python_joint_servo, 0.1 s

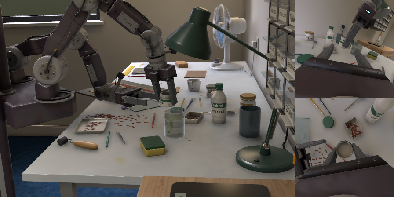R joints 40 25 105 22 40 -69, 420 -405 95, 30 7 -95, 23 -97 0, 56. L joints -44 68 96 148 76 9, 402 -330 85, 26 -97 0, -97 -26 0, 80. Torso joints 513. Camera -511 -1544 501, 57 78 -26, 80 -60 -4
right.servo_j([0.695, 0.445, 1.837, 0.387, 0.701, -1.207])
right.gripper.move(0.056)
left.servo_j([-0.766, 1.185, 1.671, 2.579, 1.331, 0.150])
left.gripper.move(0.080)
torso.move(0.513)

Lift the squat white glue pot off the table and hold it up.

right.servo_j([0.691, 0.447, 1.847, 0.398, 0.697, -1.238])
right.gripper.move(0.047)
left.servo_j([-0.766, 1.185, 1.671, 2.580, 1.332, 0.149])
